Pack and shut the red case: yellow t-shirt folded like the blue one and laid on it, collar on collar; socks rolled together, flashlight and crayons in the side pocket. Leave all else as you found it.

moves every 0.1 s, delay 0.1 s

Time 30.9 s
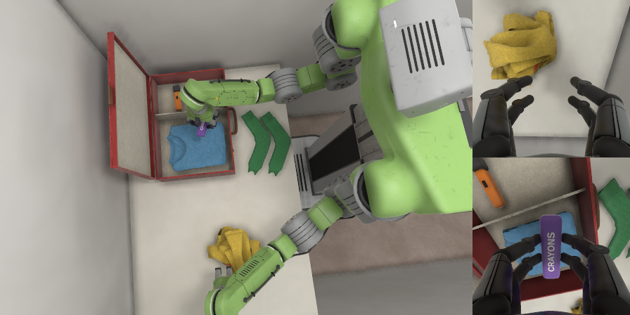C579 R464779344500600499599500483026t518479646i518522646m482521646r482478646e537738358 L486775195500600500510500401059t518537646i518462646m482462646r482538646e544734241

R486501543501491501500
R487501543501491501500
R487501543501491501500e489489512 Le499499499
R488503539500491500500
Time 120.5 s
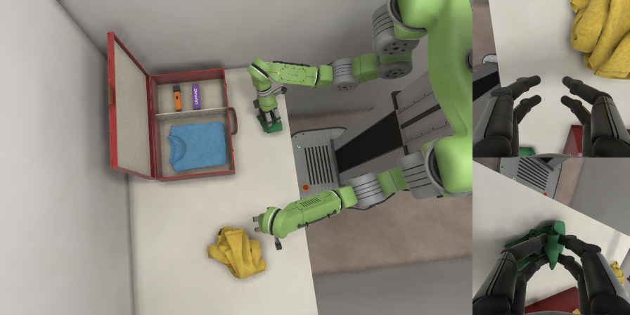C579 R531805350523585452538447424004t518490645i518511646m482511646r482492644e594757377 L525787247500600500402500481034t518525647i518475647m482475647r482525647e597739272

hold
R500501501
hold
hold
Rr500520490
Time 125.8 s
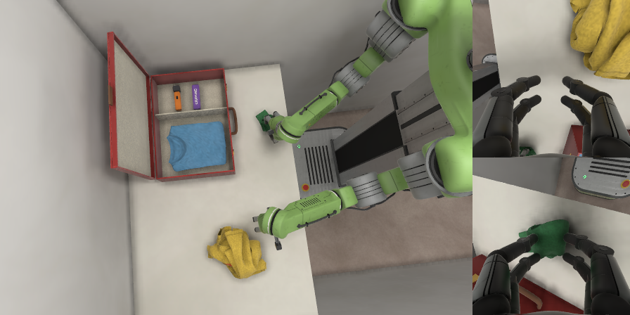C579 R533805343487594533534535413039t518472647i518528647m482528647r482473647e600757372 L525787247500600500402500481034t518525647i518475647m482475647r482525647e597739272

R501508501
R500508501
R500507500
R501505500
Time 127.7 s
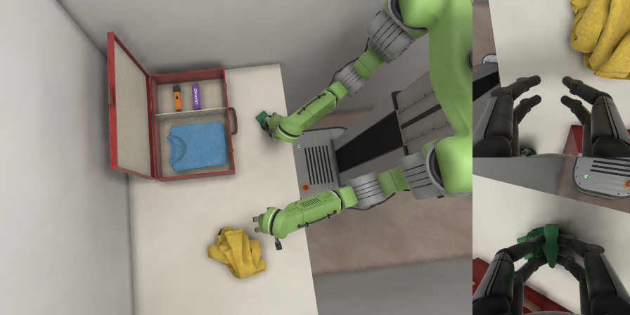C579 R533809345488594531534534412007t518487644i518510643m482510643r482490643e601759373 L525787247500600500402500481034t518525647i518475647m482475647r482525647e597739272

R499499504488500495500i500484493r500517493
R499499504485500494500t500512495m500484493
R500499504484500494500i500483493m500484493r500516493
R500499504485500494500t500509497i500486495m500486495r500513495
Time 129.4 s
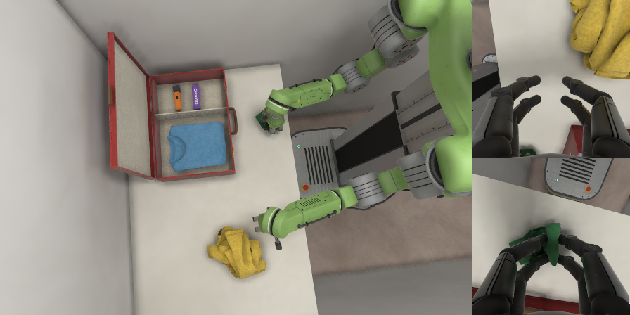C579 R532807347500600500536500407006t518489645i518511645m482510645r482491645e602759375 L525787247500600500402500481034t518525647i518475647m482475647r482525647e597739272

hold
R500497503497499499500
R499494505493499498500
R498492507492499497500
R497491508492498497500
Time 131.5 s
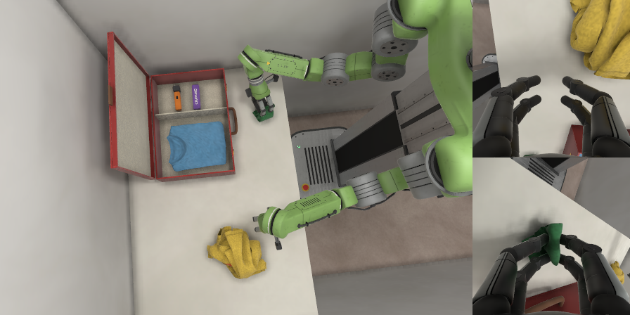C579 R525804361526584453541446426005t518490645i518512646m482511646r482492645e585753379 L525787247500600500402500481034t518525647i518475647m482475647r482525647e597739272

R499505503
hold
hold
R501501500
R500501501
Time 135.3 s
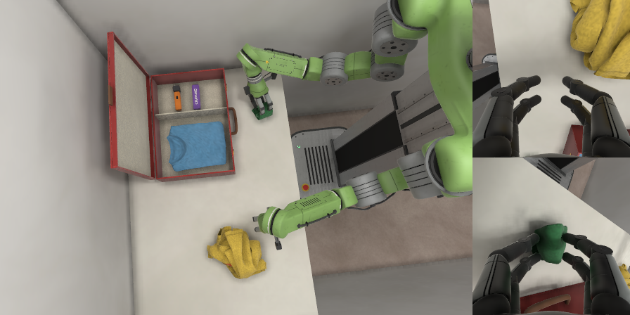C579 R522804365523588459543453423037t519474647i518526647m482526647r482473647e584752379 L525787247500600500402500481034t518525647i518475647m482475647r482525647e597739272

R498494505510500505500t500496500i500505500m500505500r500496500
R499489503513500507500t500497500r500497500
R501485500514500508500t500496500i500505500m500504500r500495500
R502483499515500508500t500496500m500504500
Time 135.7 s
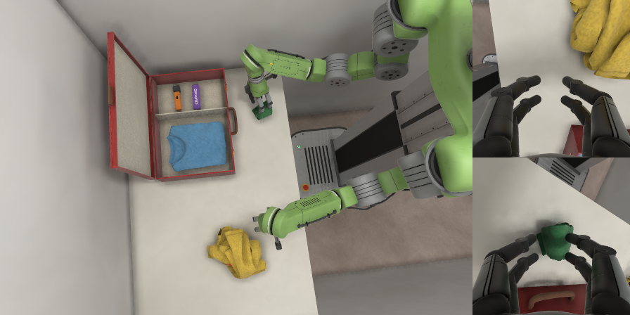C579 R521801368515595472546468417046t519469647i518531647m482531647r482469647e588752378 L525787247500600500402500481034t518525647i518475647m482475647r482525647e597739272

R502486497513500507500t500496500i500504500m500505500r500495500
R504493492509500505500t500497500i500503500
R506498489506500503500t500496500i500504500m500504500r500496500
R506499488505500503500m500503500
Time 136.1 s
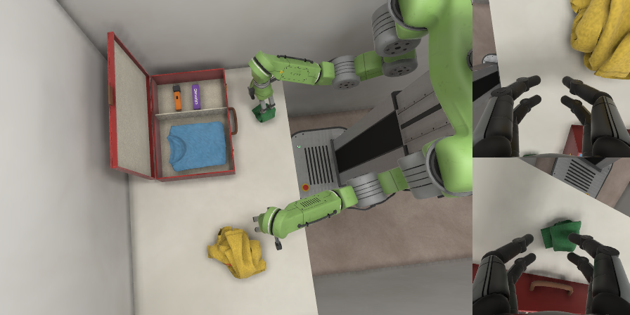C579 R521795367505599490549488413055t519464647i518535647m482536647r482464647e593752376 L525787247500600500402500481034t518525647i518475647m482475647r482525647e597739272

R506499488505500503500t500496500i500505500m500504500r500496500e509497498 Le499500500
R507499488505500503500t500497500
R506499491504500503500
R503500495
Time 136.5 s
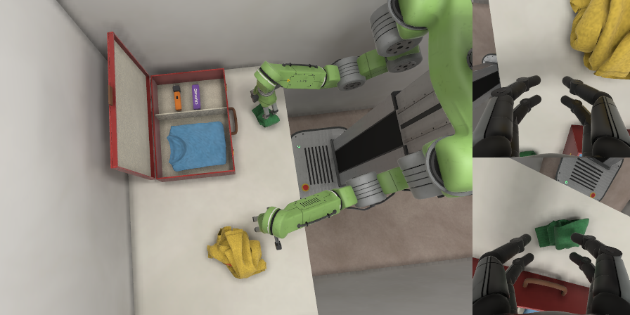C579 R524795362501600498549497413064t519460647i518540647m482540647r482461647e597751375 L525787247500600500402500481034t518525647i518475647m482475647r482525647e597739272

Rm500501500
hold
hold
hold
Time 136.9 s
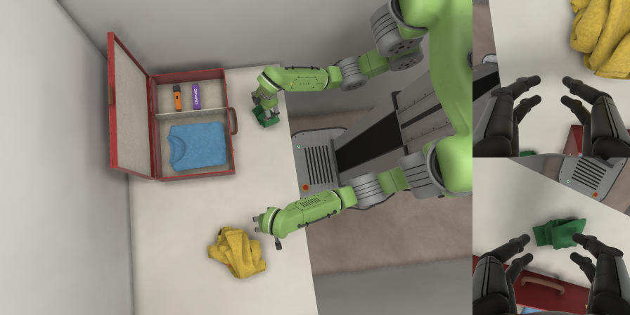C579 R524794361499600499549500413065t519459647i518541647m482541647r482460647e598752375 L525787247500600500402500481034t518525647i518475647m482475647r482525647e597739272

R505504494505500502500t500501500i500498500m500498500r500502500
R509508488509501504500t500506500i500492499m500492499r500508499
R511510484511501506500t500502500i500498500m500498500r500502500
R510509484510501506500t500505500i500495500m500495500r500505500
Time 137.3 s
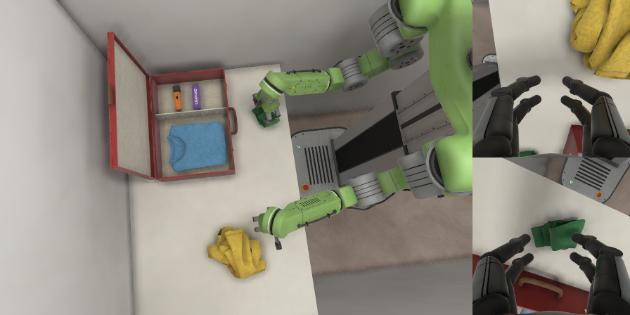C579 R525796359497600506548507413062t519461647i518539647m482539647r482462647e600753375 L525787247500600500402500481034t518525647i518475647m482475647r482525647e597739272

R510509485510501506500t500505500i500495500m500495500r500505500
R510510485510502506500t500508500i500495500m500495500
R511510485511501506500t500505500i500495500m500495500r500505500
R510510486510501505500t500505500i500495500m500495500r500505500
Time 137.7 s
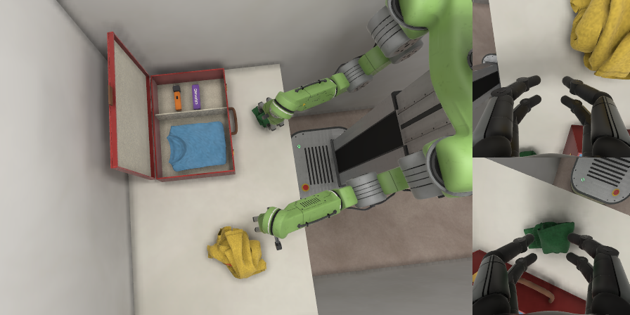C579 R529799352488597521545524414049t519467647i518533646m482533646r482468647e603755375 L525787247500600500402500481034t518525647i518475647m482475647r482525647e597739272

R507511491506501503500t500501500i500498500m500498500r500501500
R503512496t500506499i500492499m500492499r500508499
R501512500t500502500i500498500m500498500r500502500
R500512501t500505499i500493499m500493499r500508499
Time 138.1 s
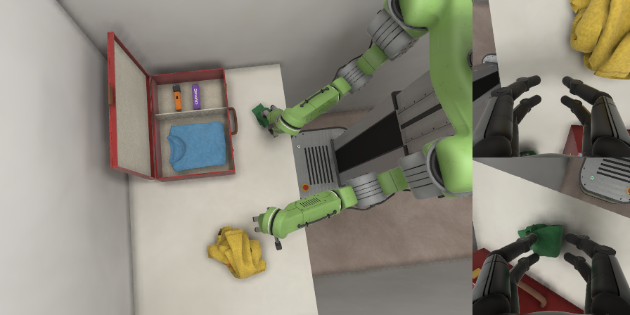C579 R532803349484594531543535417041t519472647i518529646m482528646r482472647e603757375 L525787247500600500402500481034t518525647i518475647m482475647r482525647e597739272

R501512501t500499500i500501500m500501500r500498500
R501511500
R501508500i500503501m500503501
hold
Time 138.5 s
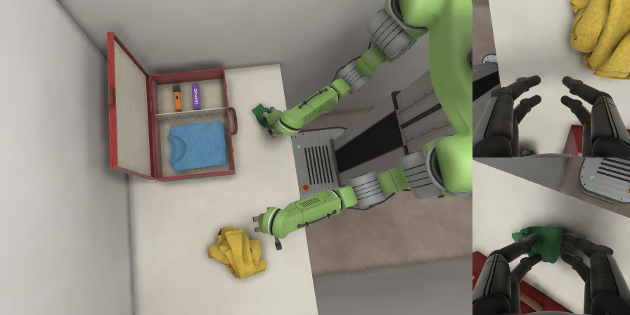C579 R532808349484594531543535416035t519474646i518526646m482525646r482475646e603758375 L525787247500600500402500481034t518525647i518475647m482475647r482525647e597739272

hold
hold
R500501502501500501500t500502500i500496499m500496499r500503500
R500501503502500502500t500508498i500486496m500486496r500513497
R500502503503500502500t500515495i500477492m500477492r500522493
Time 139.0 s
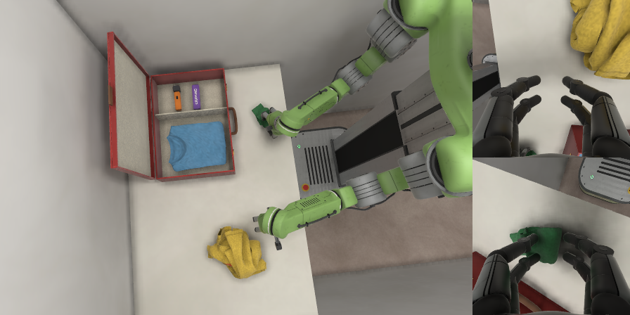C579 R531809349484594531543535417037t519474646i518527647m482527647r482473646e603759375 L525787247500600500402500481034t518525647i518475647m482475647r482525647e597739272

R500502503503500502500t500517494i500476491m500476491r500524491
R499501503503500501500t500514496i500482494m500482494r500518493
R499501503502500501500t500509498m500487496r500514496
R499500503497500499500t500509498i500489497m500487496
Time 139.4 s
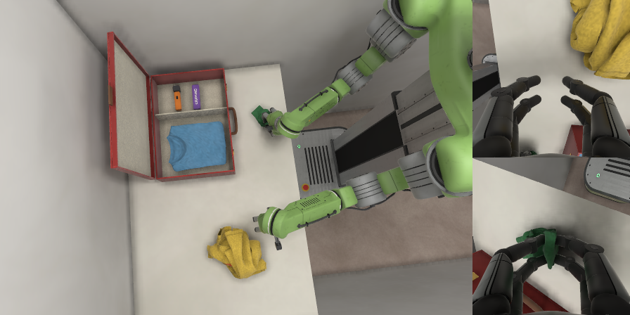C579 R531809350482592535542540418004t519487642i518507641m482509641r482489642e603759375 L525787247500600500402500481034t518525647i518475647m482475647r482525647e597739272

R499499503492500496500t500510496i500488495m500486494r500516494
R499498504489500494500t500511496i500486495m500484494r500517493
R499499504488500494500i500487495m500485494r500516493
R499499504486500493500r500515494
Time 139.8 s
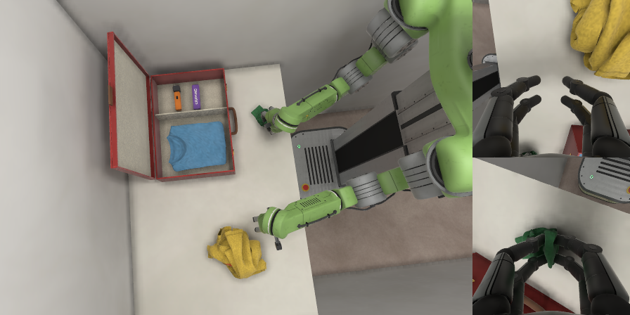C579 R530808351486595527543530415003t519488644i518507642m482509643r482490643e604759375 L525787247500600500402500481034t518525647i518475647m482475647r482525647e597739272

R499498504484500492500t500510497i500488495m500486494
R499497505484500491500t500509497i500489496m500487495r500513495
R499498504485500492500t500508497i500490496m500489495r500511495
R499499502490500495500t500505498i500493497m500492497r500508497
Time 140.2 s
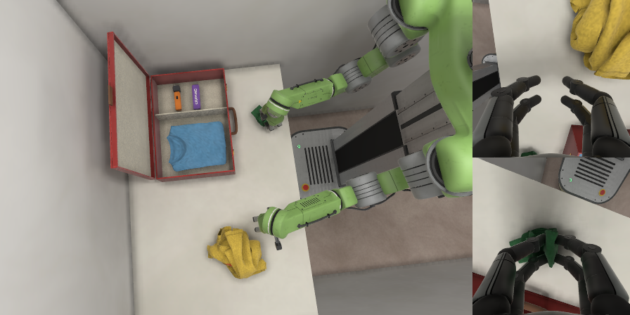C579 R530807352497600506545506411003t519489645i518508644m482510644r482490644e603758375 L525787247500600500402500481034t518525647i518475647m482475647r482525647e597739272

R500500501t500503499i500496499m500495498r500505499
Rt500501500i500499500m500497499r500502500
Ri500500501m500498500r500501500
Rt500500501i500501500m500499500r500501500
Ri500501500m500500501r500500501
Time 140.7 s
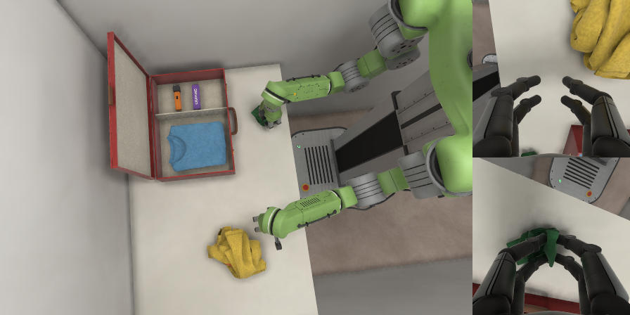C579 R530806352502600497546496411006t519488645i518510645m482511645r482489645e602758375 L525787247500600500402500481034t518525647i518475647m482475647r482525647e597739272

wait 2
Ri500499501
Ri500499500
Rt500505498i500492498m500492497r500507497
Rt500511495i500484493m500483492r500516493
Rt500516492i500477488m500476487r500523488
Rm500478488r500522489
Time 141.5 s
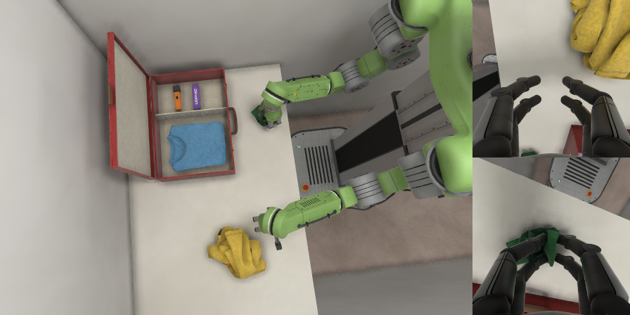C579 R530806352502600497545497411004t519489646i518509645m482510646r482490645e602758375 L525787247500600500402500481034t518525647i518475647m482475647r482525647e597739272

Rt500515493
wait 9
R500497502497500499500
R500493503495500498500
R499491504494500498500
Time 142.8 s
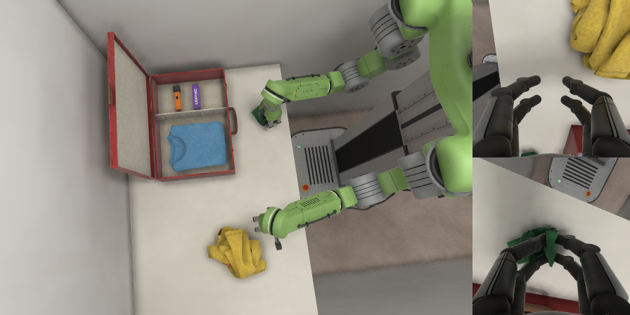C579 R530805352503600494545494411002t519490645i518508645m482509645r482491645e602758375 L525787247500600500402500481034t518525647i518475647m482475647r482525647e597739272

R499491504494500497500
R498493505494500496500
R498494505493500496500
R498494505493499496500
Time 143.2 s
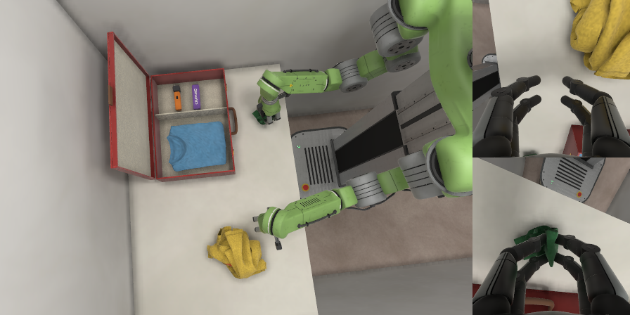C579 R529802354507599486545484412002t518490645i518508645m482509645r482491645e599756375 L525787247500600500402500481034t518525647i518475647m482475647r482525647e597739272

R498493505492499496500
R498494506492500496500
R498495506493501496500
R499497503496500498500
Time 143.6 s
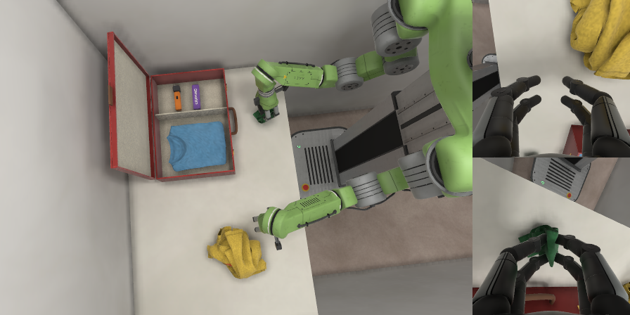C579 R528799356513596475544472415002t518490645i518508645m482510645r482491645e596754376 L525787247500600500402500481034t518525647i518475647m482475647r482525647e597739272

hold
hold
hold
hold
R498503505496500498500
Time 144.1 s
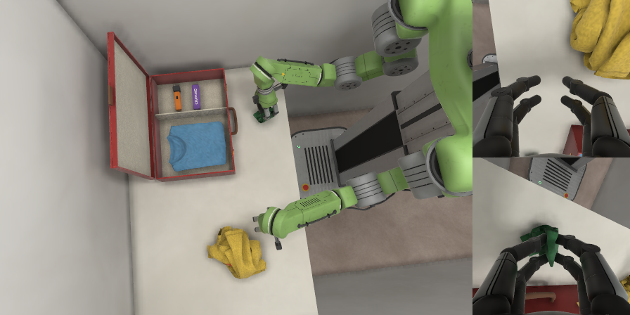C579 R528798356514595473544469416002t518490645i518508645m482510645r482491645e595753376 L525787247500600500402500481034t518525647i518475647m482475647r482525647e597739272

R495505510492500496500
R494506513491500495500
R494506513492500496500
R495506513494500498500
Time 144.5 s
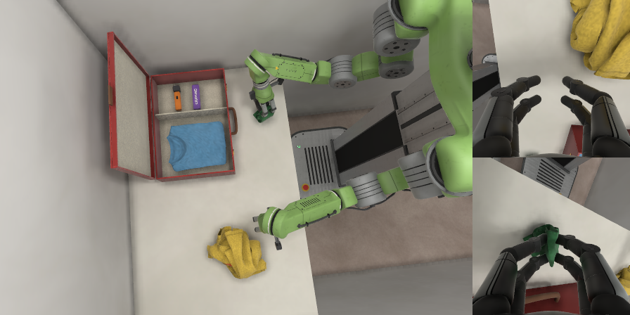C579 R526799360519591463542458419002t518490645i518508645m482510645r482491645e591752377 L525787247500600500402500481034t518525647i518475647m482475647r482525647e597739272

R495507513497500499500
R495508512498500499500
R495509511
R496509510
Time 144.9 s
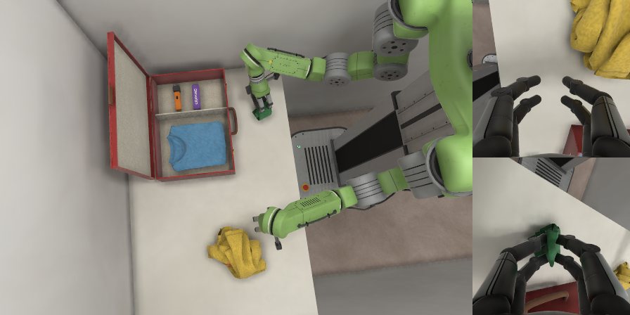C579 R523802365521588458541453422002t518490645i518508645m482510645r482491645e587752379 L525787247500600500402500481034t518525647i518475647m482475647r482525647e597739272

R497508508
R496507507501500501500
R497508507502500501500
R497508507
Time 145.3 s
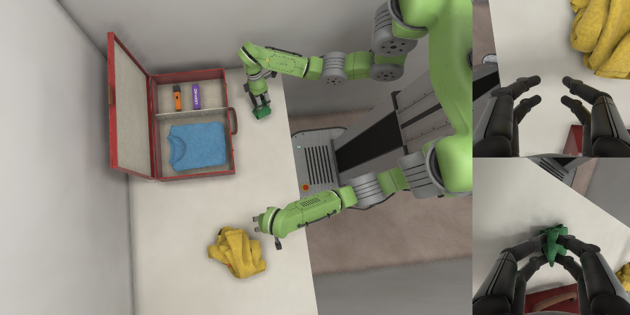C579 R521805368521589459541454421002t518490645i518508645m482510645r482491645e584753380 L525787247500600500402500481034t518525647i518475647m482475647r482525647e597739272

R498507506
R499505504501500501500
hold
hold
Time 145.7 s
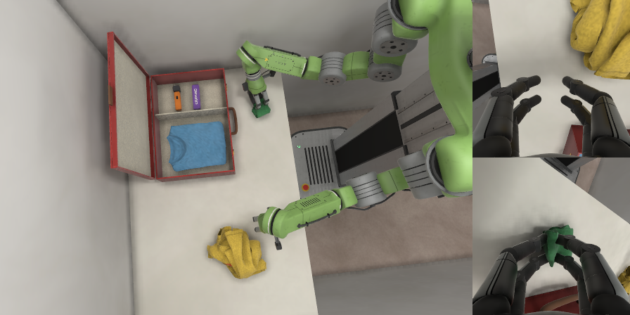C579 R520807370520590460542456421002t518490645i518508645m482510645r482491645e583753380 L525787247500600500402500481034t518525647i518475647m482475647r482525647e597739272

hold
R500501501501500500500
R500501503i500480490m500478489r500520490
R499501504501500501500t500510495i500486493m500484492r500515493
R499501503502500501500t500501499i500498499m500496498r500503499
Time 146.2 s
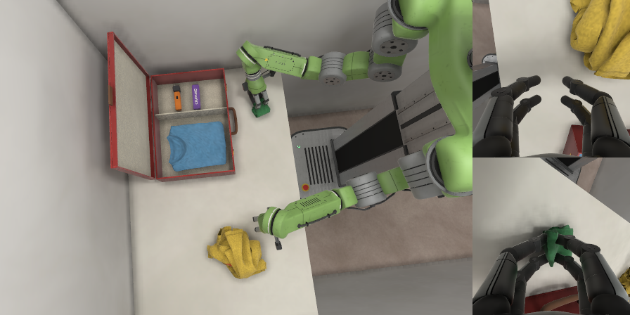C579 R520807371520590461542456420002t518490645i518508645m482510645r482491645e583753380 L525787247500600500402500481034t518525647i518475647m482475647r482525647e597739272

R499501503t500494501i500508501m500506500r500493501
R499501503501500501500i500507502m500506501r500493502
R499501503501501501500t500490501i500512501m500511501r500488501
R499501503502500501500t500496501i500508501m500507501r500494501
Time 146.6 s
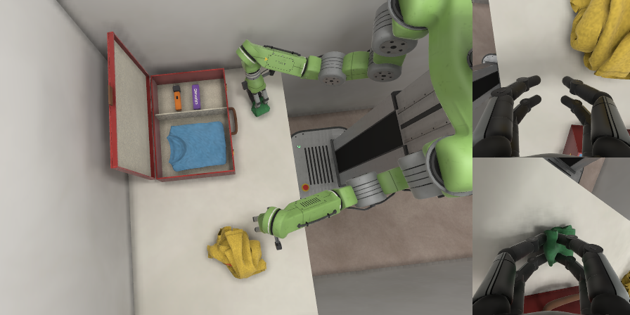C579 R519807372519591463542458419012t518486646i518513646m482514646r482486646e583753381 L525787247500600500402500481034t518525647i518475647m482475647r482525647e597739272

R499501503502500501500t500493500i500513500m500511500r500493500
R499501503502500501500t500498500i500508500m500507500r500498500
R499501503502500501500t500494500i500511500m500510500r500494500
R499500503502500502500t500497500i500503500m500502500r500497500
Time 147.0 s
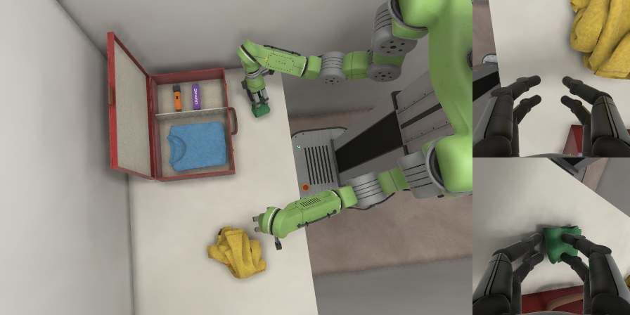C579 R519807374518592465542461418031t518478647i518525646m482524646r482478647e583753381 L525787247500600500402500481034t518525647i518475647m482475647r482525647e597739272

R499500503502500502500t500494500i500502500m500502500r500494500
R500501503503500501500i500499500
R500501503503500501500t500494500i500502500m500503500r500494500
R499501503502500501500t500497500i500501500m500502500r500497500
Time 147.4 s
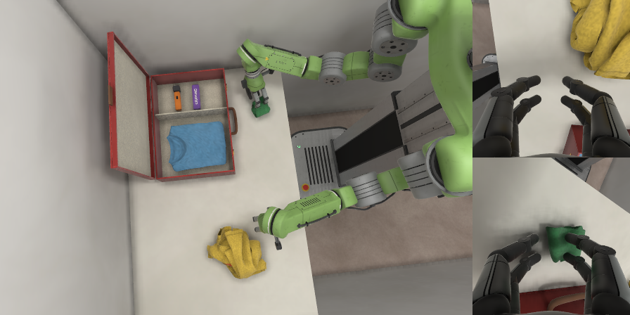C579 R518807375516593468543464417040t518473647i518529646m482528647r482473647e583753380 L525787247500600500402500481034t518525647i518475647m482475647r482525647e597739272

R499500503502500501500t500495500i500504500m500505500r500494500
R499499503503500502500t500498500i500502500m500502500r500497500
R500492501505500503500t500495500i500505500m500505500r500494500
R501484499507500504500t500498500i500503500m500503500r500497500
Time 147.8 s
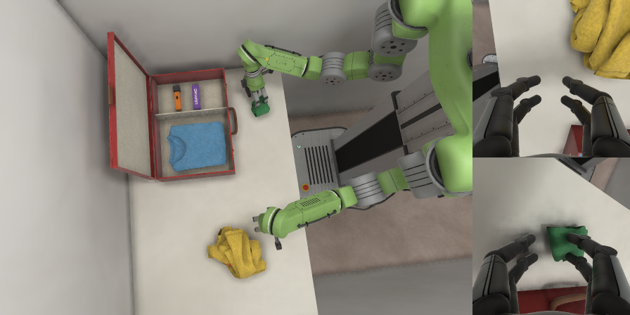C579 R517807376514595472544468416048t518468647i518532646m482532647r482468647e584753380 L525787247500600500402500481034t518525647i518475647m482475647r482525647e597739272

R502480498509500505500t500495500i500506500m500505500r500495500
R502481498509500504500t500498500i500503500m500503500r500498500
R504485493508500504500t500495500i500505500m500505500r500495500
R506490488507500504500t500498500i500502500m500503500r500497500
